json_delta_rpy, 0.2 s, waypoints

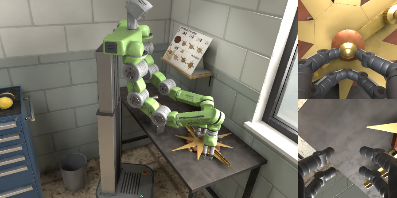R 520 -368 941, 0 0 -100, 18 98 0, 38, tips 18 -27 146, 18 27 146, -18 27 147, -18 -26 146. L 517 -121 883, 0 0 -100, -14 -99 0, 15, tips 18 16 145, 18 -15 145, -18 -5 142, -18 5 143. Base. Camera 240 -1457 1864, -5 88 -48, 100 8 5

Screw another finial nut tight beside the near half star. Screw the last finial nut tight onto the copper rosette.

{"right": {"position": {"x": 0.4, "y": -0.1, "z": -0.2}, "thumb": {"thumb_x": 0.0, "thumb_y": 0.1, "thumb_z": 0.0}, "index": {"index_x": 0.0, "index_y": 0.1, "index_z": 0.0}, "middle": {"middle_x": 0.0, "middle_y": -0.1, "middle_z": -0.2}, "ring": {"ring_x": 0.0, "ring_y": 0.4, "ring_z": 0.1}}, "left": {"position": {"x": 4.6, "y": 2.1, "z": 1.3}, "rotation": {"roll": -0.1, "pitch": -0.3, "yaw": -5.5}, "grip": 0.00, "thumb": {"thumb_x": -0.2, "thumb_y": -32.2, "thumb_z": -19.3}, "index": {"index_x": 0.0, "index_y": 43.8, "index_z": -30.6}, "middle": {"middle_x": 0.0, "middle_y": 35.8, "middle_z": -27.9}, "ring": {"ring_x": 0.0, "ring_y": -35.9, "ring_z": -27.9}}}
